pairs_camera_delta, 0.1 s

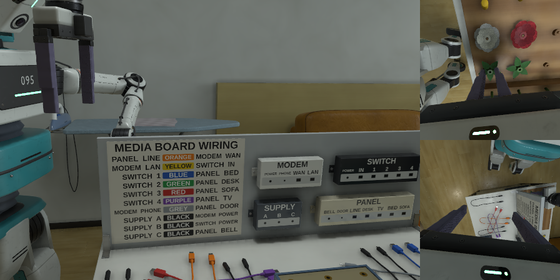R -269 -75 667, -2 97 23, 13 -23 97, 128. L -272 251 1098, 2 100 9, 97 -4 24, 26. Base. Camera 538, 2 -97 -23

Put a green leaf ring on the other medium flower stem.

R: position x=+0 y=+0 z=+0 | L: position x=+0 y=+3 z=+0 rotation rx=-0.1 ry=+0.0 rz=-0.1 | base forward=+0 left=+0 turn_left=+0.0
